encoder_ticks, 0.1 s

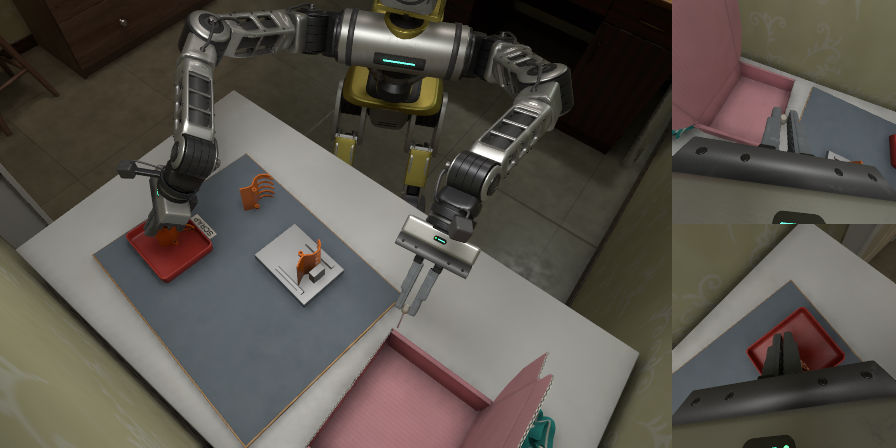R joints 119 36 -125 63 -96 82 -96, 610 -413 97, 27 -50 -82, -88 -47 0, 2. L joints 120 11 -117 47 -69 42 -164, 724 70 226, 77 -28 -57, -34 -94 0, 11. Torso joints 260. Base. Camera 1003 -12 868, -52 -6 -85, -18 98 4
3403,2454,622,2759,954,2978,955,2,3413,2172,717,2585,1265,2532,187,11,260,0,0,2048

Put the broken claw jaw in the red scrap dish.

3381,2467,656,2767,924,2987,962,0,3414,2173,718,2585,1266,2532,187,0,260,0,0,2048
